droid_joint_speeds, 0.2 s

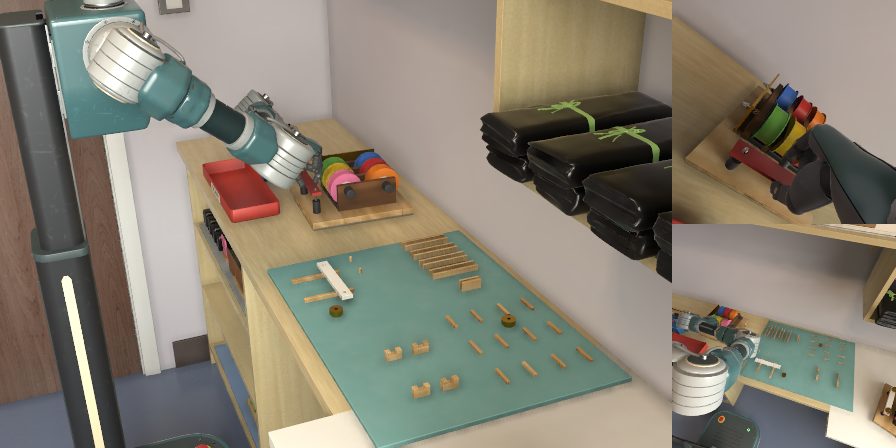R joints 50 -5 -88 84 9 -93 90, 466 207 78, 6 -2 -100, 100 -8 6, 7, tips 15 32 124, 16 64 125, 6 45 63, -10 42 56, -22 42 51. Torso joints 770. Base. Camera -57 -1569 833, 28 86 -43, 94 -33 -4

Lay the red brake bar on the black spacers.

[-0.03, -0.01, -0.02, -0.07, -0.03, 0.06, 0.01, 1.00, 0.000, 0.000, 0.000, 0.000, 0.000, 0.000, 0.000, 0.000, 0.000, 0.000, 0.000, 0.000, 0.000, 0.000, 0.000, 0.000, 0.000, 0.000, 0.00]
